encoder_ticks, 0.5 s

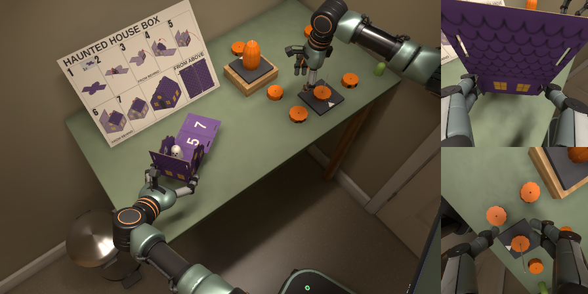R joints 10 43 85 45 -90 49, 479 -485 120, 10 5 -99, 61 -79 2, 50, tips 0 -34 145, 12 33 147, -12 33 147. L joints 35 -7 42 54 -68 3, 622 -31 103, 19 -83 -53, -96 -26 6, 93, tips 0 52 146, 12 -58 147, -12 -58 147. Torso joints 883. Base. Camera 274 220 931, 31 -40 -86, -84 -55 -4
2156,2534,3015,2562,1023,2604,50,0,-34,145,12,33,147,-12,33,147,2442,1964,2531,2664,1278,2078,93,0,52,146,12,-58,147,-12,-58,147,883,0,0,2048

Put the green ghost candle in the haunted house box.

2006,2717,2970,2716,1146,2500,51,0,-34,145,12,33,147,-12,33,146,2440,1957,2535,2660,1268,2067,78,0,35,146,12,-49,148,-12,-38,148,883,0,0,2048
